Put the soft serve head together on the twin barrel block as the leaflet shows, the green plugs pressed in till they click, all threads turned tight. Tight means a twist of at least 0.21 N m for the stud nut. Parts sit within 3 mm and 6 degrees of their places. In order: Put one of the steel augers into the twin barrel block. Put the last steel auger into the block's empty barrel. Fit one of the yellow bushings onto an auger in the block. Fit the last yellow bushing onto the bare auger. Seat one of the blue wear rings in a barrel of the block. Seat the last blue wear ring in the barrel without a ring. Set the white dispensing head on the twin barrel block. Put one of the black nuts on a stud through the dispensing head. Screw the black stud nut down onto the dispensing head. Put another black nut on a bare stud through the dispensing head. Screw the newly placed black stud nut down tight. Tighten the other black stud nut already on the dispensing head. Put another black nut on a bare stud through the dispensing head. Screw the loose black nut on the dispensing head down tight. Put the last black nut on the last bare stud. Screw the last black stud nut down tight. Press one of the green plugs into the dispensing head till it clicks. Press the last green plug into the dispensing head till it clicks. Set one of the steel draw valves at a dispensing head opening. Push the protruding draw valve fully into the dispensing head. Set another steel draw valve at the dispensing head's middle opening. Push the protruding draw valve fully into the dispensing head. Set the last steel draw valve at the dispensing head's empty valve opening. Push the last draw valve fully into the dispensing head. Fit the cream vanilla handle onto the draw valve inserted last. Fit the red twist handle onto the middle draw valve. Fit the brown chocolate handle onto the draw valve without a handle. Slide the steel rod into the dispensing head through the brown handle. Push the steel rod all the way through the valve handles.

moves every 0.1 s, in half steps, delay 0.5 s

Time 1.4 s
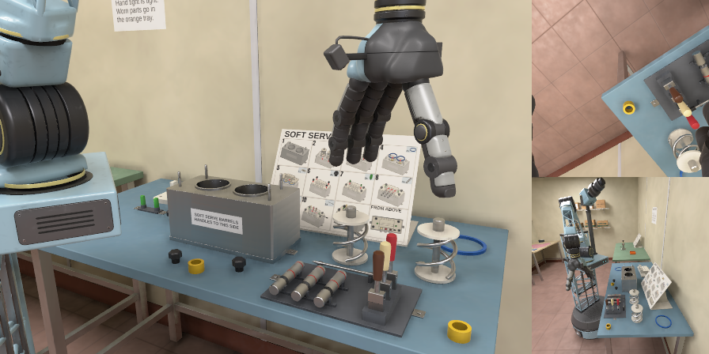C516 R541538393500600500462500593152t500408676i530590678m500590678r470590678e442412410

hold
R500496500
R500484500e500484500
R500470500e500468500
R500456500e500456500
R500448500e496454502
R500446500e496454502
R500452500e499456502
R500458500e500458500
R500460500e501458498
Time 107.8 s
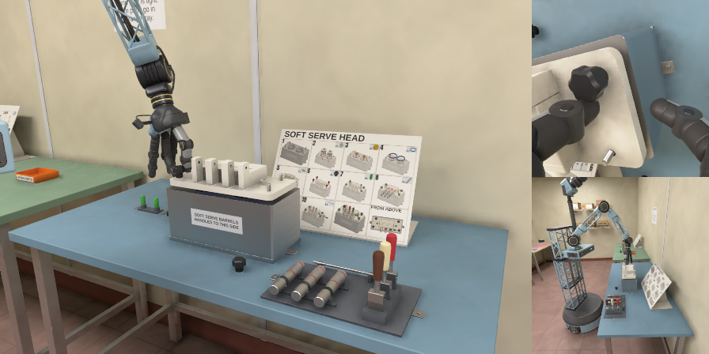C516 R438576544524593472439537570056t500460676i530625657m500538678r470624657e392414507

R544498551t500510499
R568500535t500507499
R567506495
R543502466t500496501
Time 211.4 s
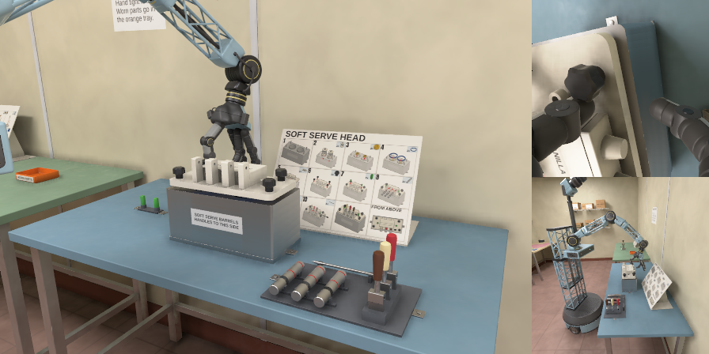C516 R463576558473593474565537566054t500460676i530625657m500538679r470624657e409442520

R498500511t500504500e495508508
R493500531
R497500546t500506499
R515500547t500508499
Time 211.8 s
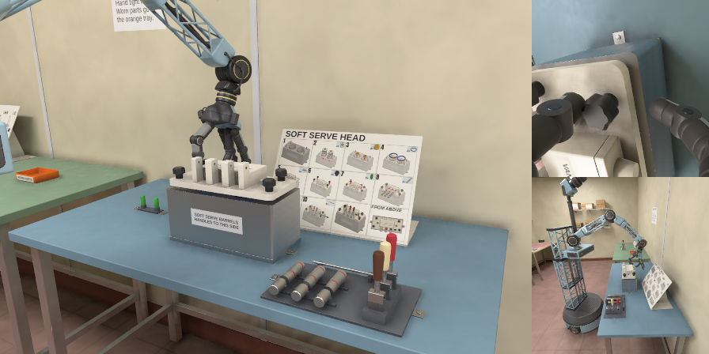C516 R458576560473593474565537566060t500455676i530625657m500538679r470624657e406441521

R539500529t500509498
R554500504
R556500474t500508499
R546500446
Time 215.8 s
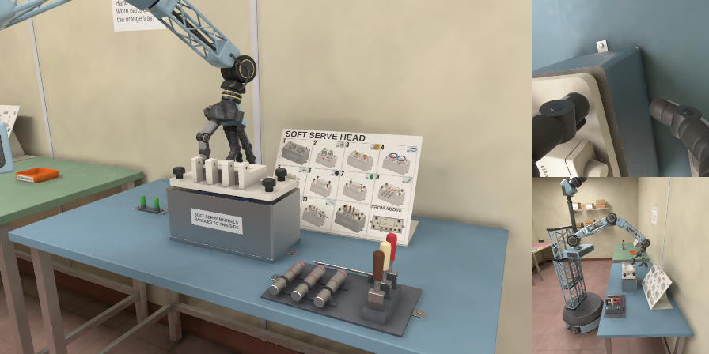C516 R462576571473593474566538565055t500460675i530625657m500538679r470624657e409449524

R497500501t500495501
hold
R501490503t500503500m500495499e495500504
R508474503t500505500m500494499e496494500
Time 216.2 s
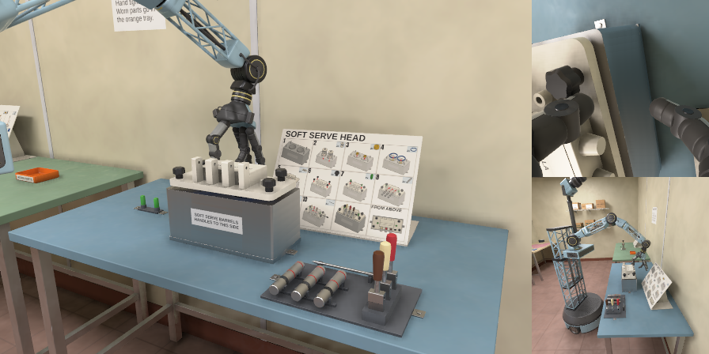C516 R469576564473593474565537566052t500463675i530625657m500538679r470624657e413447521

R503456499505488496500m500494500
R488446493513466491500t500502500i500499501m500497500
R469446485520448487500t500509498i500495504m500486497r500495504
R460462482525438483500t500501500i500499500m500498500r500501500
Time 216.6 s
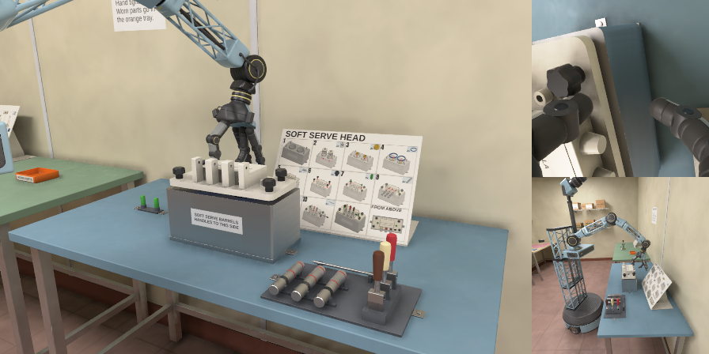C516 R469575564473593474565537566052t500462676i530625657m500537678r470624657e412447521

R462480478528434485500i500501499m500502501
R462488478531432489500
R463494479530434493500
R467502481528440496500
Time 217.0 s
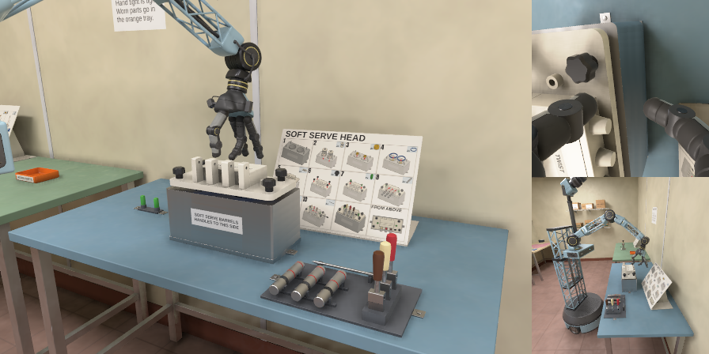C516 R467566563483596477551528581038t500467675i530623658m500529677r470623658e405434517

R474514486522452499500
R483528489515468502500e531490473
R492538495509484501500
R497542498504494500500
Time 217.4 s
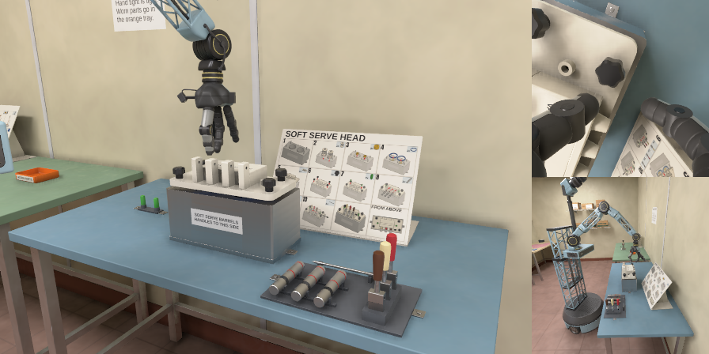C516 R459563559499600495509505599039t500468676i530625657m500530678r470625657e399415504

R500532500
R501516498
hold
hold
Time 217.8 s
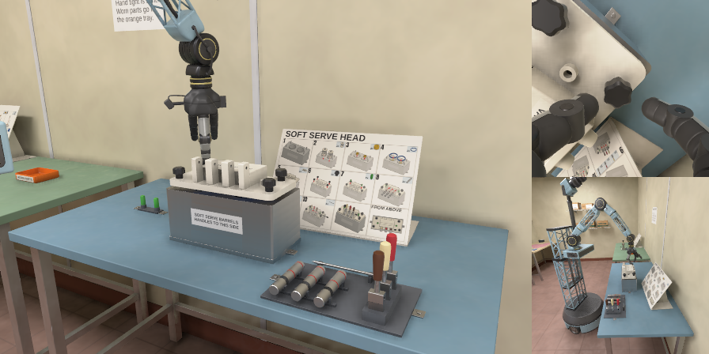C516 R455568557499600507483493598040t500467676i530625657m500531678r470625657e405411498

hold
Rt500503500m500496500
Rt500507500m500492500
Rt500510500m500490500
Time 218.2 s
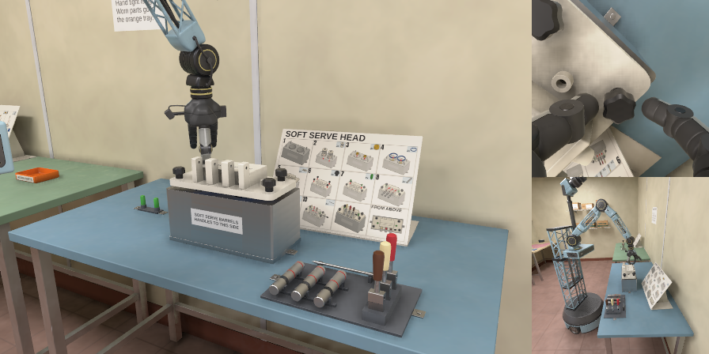C516 R455572557499600507482493598040t500467676i530625657m500531678r470625657e407413499

Rt500505500m500494500
Rt500501500m500498499
Rt500509497i500496503m500484494r500496503
Rt500519492i500493506m500470486r500493506
Rt500525489i500492506m500463481r500492506
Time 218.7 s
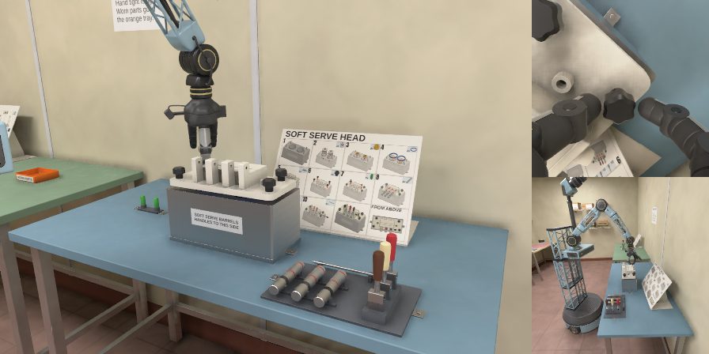C516 R455572557499600507482493598028t500473676i530625657m500524678r470625657e407413499

R500500500500524500500i500492506m500465482r500492506
R500498500500564500500t500525489i500492506m500463481r500492506
R498498499500594500500t500526489i500492505m500462480r500492505
R498498499500604500500i500492505m500461480r500492505
R499498502500592500500i500492505r500492505e439512537
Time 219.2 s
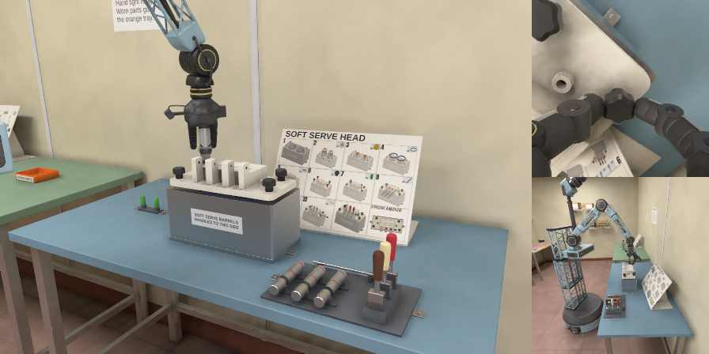C516 R455572557499600507482493598024t500474676i530621660m500521678r470621660e407413499

R500498500500554500500i500492505r500492504
R500498500500520500500t500525490i500492504m500462481r500492504
Ri500491504r500493504
hold
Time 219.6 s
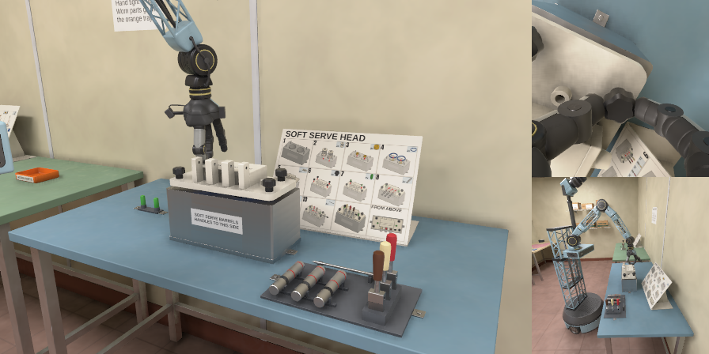C516 R455573557502600507529493595022t500476675i530610668m500521677r470610668e398414504

R500498500500510500500t500524490i500496502m500463481r500495503
R500498500500540500500
R500498500500558500500
R499498502501542498500
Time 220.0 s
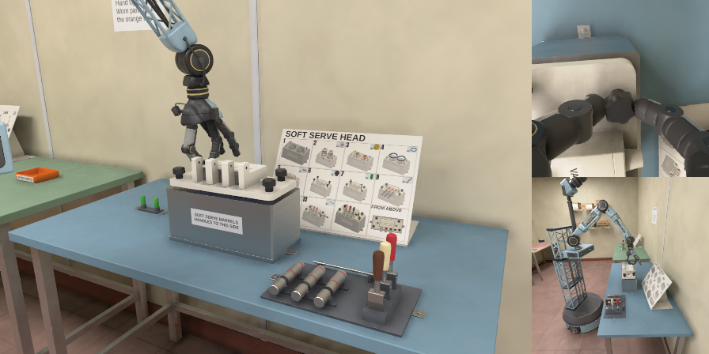C516 R455573557503600506559493581022t500476675i530601673m500521677r470601672e394415507

R500498500501518498500
hold
hold
Rt500517494m500474489
